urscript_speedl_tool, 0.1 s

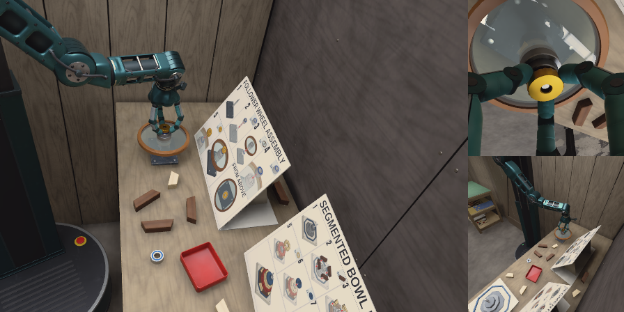R -89 766 916, 9 98 -19, 42 -21 -88, 29, tips 0 -24 152, 20 11 152, -20 11 152. Base. Camera 876, 12 67 73, 98 -18 0

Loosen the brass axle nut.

speedl(in_tool([0.000, 0.000, 0.000, 0.04, 0.45, -2.08]), a=5)
rq_move(230)
set_thumb([0.000, 0.000, 0.000])
set_index([0.000, 0.000, 0.000])
set_middle([0.000, 0.000, 0.000])
set_base([0.000, 0.000, 0.00])
